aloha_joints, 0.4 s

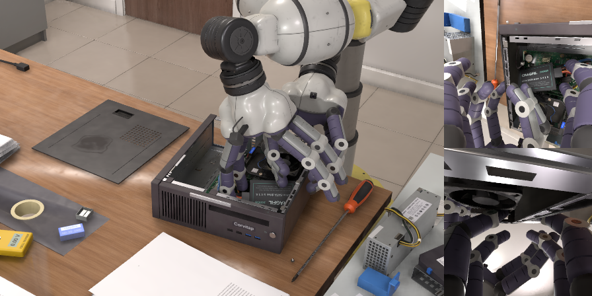R joints 85 -15 -107 63 28 -52 -6, 895 362 104, 79 35 -50, -43 90 -5, 39, tips 29 -33 234, 29 32 234, -29 32 234, -29 -32 234. L joints 81 6 -66 31 -131 108 -58, 933 350 90, -13 36 -93, 20 -90 -38, 202, tips 30 115 235, 29 -115 234, -29 -115 235, -29 115 235. Torso joints 590. Camera 1924 924 930, -67 -50 -55, -61 79 2
[1.409, 0.106, -1.158, 0.538, -2.295, 1.879, -1.013, 1.00, 0.030, 0.115, 0.235, 0.029, -0.115, 0.234, -0.029, -0.115, 0.235, -0.029, 0.115, 0.235, 1.477, -0.260, -1.866, 1.100, 0.490, -0.905, -0.104, 0.19, 0.029, -0.033, 0.234, 0.029, 0.032, 0.234, -0.029, 0.032, 0.234, -0.029, -0.032, 0.234, 0.590]

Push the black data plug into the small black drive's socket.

[1.408, 0.105, -1.159, 0.544, -2.294, 1.880, -1.015, 1.00, 0.030, 0.116, 0.235, 0.029, -0.115, 0.235, -0.029, -0.115, 0.234, -0.029, 0.115, 0.235, 1.477, -0.260, -1.866, 1.100, 0.490, -0.905, -0.103, 0.19, 0.030, -0.032, 0.235, 0.029, 0.032, 0.234, -0.029, 0.032, 0.234, -0.029, -0.032, 0.234, 0.590]
